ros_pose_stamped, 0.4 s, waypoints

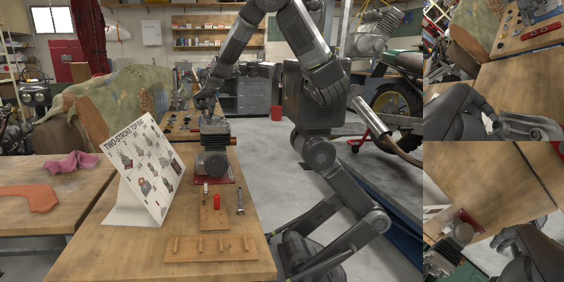R 410 -306 264, -26 97 0, 2 1 -100, 66, tips 15 6 124, 24 87 125, 6 88 126, -10 40 66, -21 39 59. L 413 4 254, 0 0 -100, -67 74 0, 6, tips 15 -32 124, 15 -62 125, 6 -44 66, -10 -42 59, -22 -40 54. Base. Camera 364 1035 499, 3 -94 -33, -100 -3 -2
right_pose: {position: {x: 0.4103, y: -0.3058, z: 0.2636}, orientation: {x: -0.699, y: -0.100, z: 0.086, w: 0.703}}
right_gripper: {position: 0.0662}
right_thumb: {thumb_x: 0.0152, thumb_y: 0.0061, thumb_z: 0.1245}
right_index: {index_x: 0.0235, index_y: 0.0869, index_z: 0.1253}
right_middle: {middle_x: 0.0062, middle_y: 0.0876, middle_z: 0.1255}
right_ring: {ring_x: -0.0096, ring_y: 0.0404, ring_z: 0.0657}
right_little: {little_x: -0.0210, little_y: 0.0388, little_z: 0.0591}
left_pose: {position: {x: 0.4127, y: 0.0041, z: 0.2535}, orientation: {x: -0.357, y: 0.934, z: 0.001, w: 0.000}}
left_gripper: {position: 0.0059}
left_thumb: {thumb_x: 0.0147, thumb_y: -0.0317, thumb_z: 0.1236}
left_index: {index_x: 0.0154, index_y: -0.0616, index_z: 0.1248}
left_middle: {middle_x: 0.0064, middle_y: -0.0435, middle_z: 0.0660}
left_ring: {ring_x: -0.0099, ring_y: -0.0421, ring_z: 0.0590}
left_little: {little_x: -0.0216, little_y: -0.0400, little_z: 0.0537}
base: {forward: 0.0000, left: 0.0000, turn_left: 0.000}

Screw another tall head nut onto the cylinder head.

right_pose: {position: {x: 0.4112, y: -0.3043, z: 0.2640}, orientation: {x: -0.699, y: -0.100, z: 0.086, w: 0.702}}
right_thumb: {thumb_x: 0.0145, thumb_y: 0.0056, thumb_z: 0.1247}
right_middle: {middle_x: 0.0062, middle_y: 0.0879, middle_z: 0.1255}
right_ring: {ring_x: -0.0097, ring_y: 0.0401, ring_z: 0.0649}
right_little: {little_x: -0.0208, little_y: 0.0388, little_z: 0.0591}
left_pose: {position: {x: 0.4141, y: 0.0048, z: 0.2533}, orientation: {x: -0.559, y: 0.829, z: -0.001, w: -0.001}}
left_gripper: {position: 0.0066}
left_thumb: {thumb_x: 0.0147, thumb_y: -0.0307, thumb_z: 0.1236}
left_index: {index_x: 0.0153, index_y: -0.0611, index_z: 0.1247}
left_middle: {middle_x: 0.0064, middle_y: -0.0435, middle_z: 0.0670}
left_ring: {ring_x: -0.0099, ring_y: -0.0412, ring_z: 0.0599}
left_little: {little_x: -0.0213, little_y: -0.0400, little_z: 0.0539}
base: {forward: 0.0000, left: 0.0001, turn_left: 0.000}
